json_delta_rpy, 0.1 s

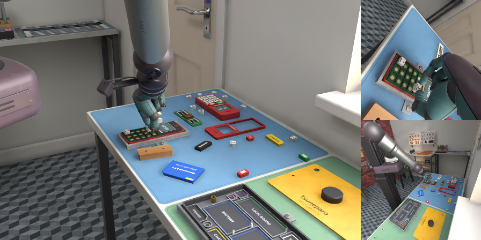R 422 -105 34, 18 -12 -98, 55 83 0, 3, tips 18 33 107, 19 58 109, 7 45 63, -10 42 56, -22 42 51. Base. Camera -260 -647 450, 76 51 -41, 56 -83 0

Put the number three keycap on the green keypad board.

{"arm": {"grip": 0.00}}
